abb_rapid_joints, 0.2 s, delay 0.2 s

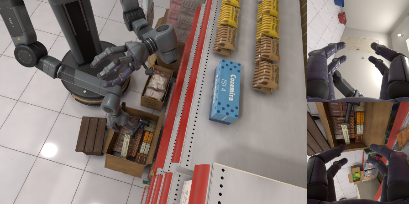R joints 33 15 -59 68 29 -62 1, 703 -45 568, 27 11 -96, 67 70 27, 66, tips 22 -43 176, 22 43 176, -22 42 176, -22 -42 176. L joints 32 2 -6 87 -97 82 -53, 657 -78 1132, 9 -99 -12, 11 -11 99, 68, tips 22 44 176, 22 -43 176, -22 -43 176, -22 43 176. Torso joints 597. Camera 1028 -144 1715, -31 27 -91, 50 86 8
T_ROB_R: MoveAbsJ [33.4,14.6,-59.2,68.1,29.2,-62.3,1.0], vmax, fine, tool0;
T_ROB_R: g_MoveTo 66.0;
T_ROB_R: Set_thumb [22.1,-42.7,175.7];
T_ROB_R: Set_index [22.1,42.5,175.7];
T_ROB_R: Set_middle [-22.1,41.9,175.7];
T_ROB_R: Set_ring [-22.1,-41.9,175.7];
T_ROB_L: MoveAbsJ [32.3,1.5,-6.5,87.4,-96.7,82.5,-53.3], vmax, fine, tool0;
T_ROB_L: g_MoveTo 67.9;
T_ROB_L: Set_thumb [22.1,44.0,175.8];
T_ROB_L: Set_index [22.1,-43.1,175.7];
T_ROB_L: Set_middle [-22.1,-43.1,175.7];
T_ROB_L: Set_ring [-22.1,43.1,175.7];
Set_torso [597.3];

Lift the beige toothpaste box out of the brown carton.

T_ROB_R: MoveAbsJ [33.5,14.7,-59.3,68.3,29.3,-62.5,1.1], vmax, fine, tool0;
T_ROB_R: g_MoveTo 66.3;
T_ROB_R: Set_thumb [22.1,-43.3,176.0];
T_ROB_R: Set_index [22.1,42.1,175.8];
T_ROB_R: Set_middle [-22.1,42.3,175.7];
T_ROB_R: Set_ring [-22.1,-42.3,175.7];
T_ROB_L: MoveAbsJ [32.5,1.6,-6.6,87.4,-96.7,82.4,-53.0], vmax, fine, tool0;
T_ROB_L: g_MoveTo 68.0;
T_ROB_L: Set_thumb [22.1,43.2,175.0];
T_ROB_L: Set_index [22.1,-43.5,175.8];
T_ROB_L: Set_middle [-22.1,-43.5,175.8];
T_ROB_L: Set_ring [-22.1,43.5,175.8];
Set_torso [555.2];
